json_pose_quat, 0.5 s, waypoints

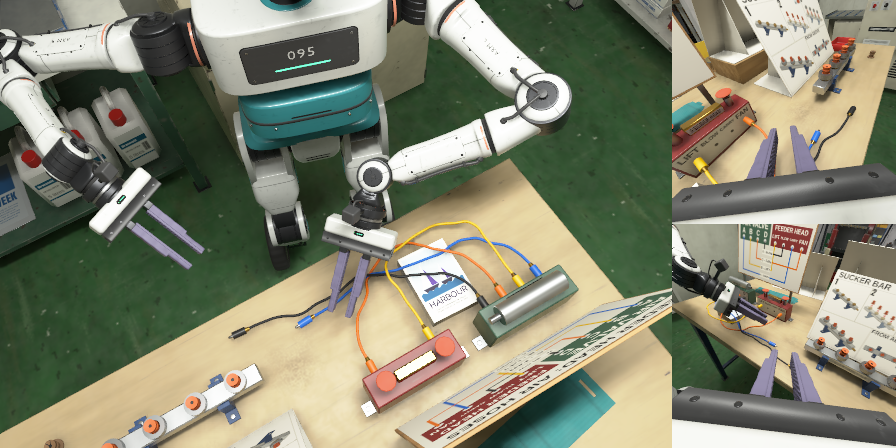R 402 -267 196, 59 59 -55, 71 -71 0, 24. L 520 -22 84, 69 -42 -59, -51 -86 1, 23. Base. Camera 840 -25 1136, -42 2 -91, 20 98 -7
{"right": {"position": [0.402, -0.267, 0.196], "rotation": [0.182, -0.813, -0.336, -0.440], "gripper": 0.024}, "left": {"position": [0.520, -0.022, 0.084], "rotation": [0.126, 0.859, -0.235, 0.437], "gripper": 0.023}, "base": [0.000, 0.000, 0.000]}

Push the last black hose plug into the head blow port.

{"left": {"position": [0.489, -0.136, 0.081], "rotation": [0.250, 0.747, -0.478, 0.390]}}
